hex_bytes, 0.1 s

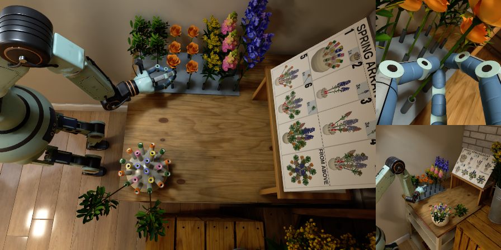R -27 818 489, 87 10 48, 48 2 -88, 9, tips 0 -7 144, 11 9 147, -14 9 148. Base. Camera 955, 4 95 32, 100 -4 0

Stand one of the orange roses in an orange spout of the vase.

85184C7D07917F7826FFF800800800800800800800800800800800800
